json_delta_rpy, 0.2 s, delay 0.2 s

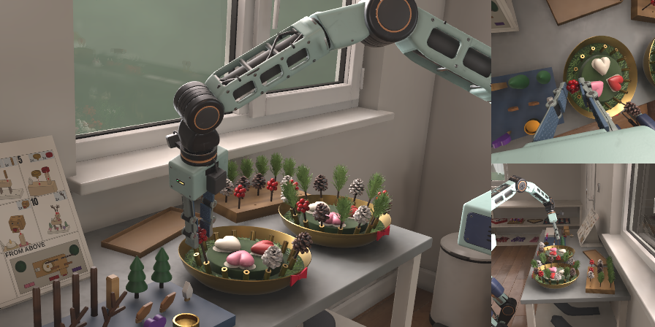R 495 419 131, 24 -28 -93, 6 -95 30, 28. Base. Camera -306 1209 596, 63 -72 -28, -74 -67 6

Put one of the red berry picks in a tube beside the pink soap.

{"arm": {"grip": 0.18}}
